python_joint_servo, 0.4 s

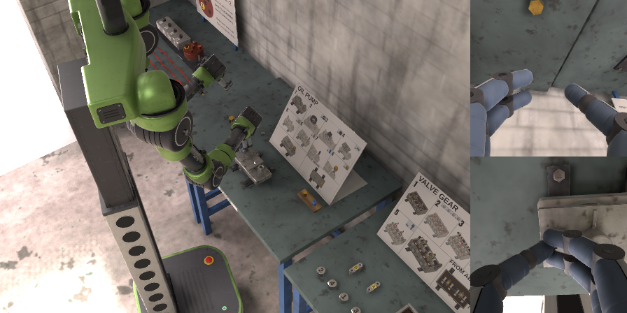R joints -46 16 70 37 -69 111, 396 195 929, 0 0 -100, 29 -96 0, 0, tips 0 -4 142, 12 3 144, -12 3 144. L joints 21 -14 125 -47 -87 -83, 400 446 1082, 39 27 -88, -44 89 8, 32, tips 0 25 145, 12 -24 147, -12 -24 147. Torso joints 820. Base. Camera 36 -1225 2517, 15 65 -75, 95 -30 -8
right.servo_j([-0.804, 0.284, 1.225, 0.647, -1.197, 1.934])
right.gripper.move(0.000)
right.move_thumb(0.000, -0.004, 0.142)
right.move_index(0.012, 0.003, 0.144)
right.move_middle(-0.012, 0.003, 0.144)
left.servo_j([0.363, -0.242, 2.177, -0.816, -1.520, -1.452])
left.gripper.move(0.032)
left.move_thumb(0.000, 0.025, 0.145)
left.move_index(0.012, -0.024, 0.147)
left.move_middle(-0.012, -0.024, 0.147)
torso.move(0.820)
base.move(0.000, 0.000, 0.000)

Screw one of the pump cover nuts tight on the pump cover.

right.servo_j([-0.791, 0.331, 1.185, 0.687, -1.399, 1.680])
right.gripper.move(0.008)
right.move_thumb(0.000, -0.015, 0.145)
right.move_index(0.012, 0.014, 0.146)
right.move_middle(-0.012, 0.015, 0.147)
left.servo_j([0.359, -0.246, 2.182, -0.818, -1.522, -1.449])
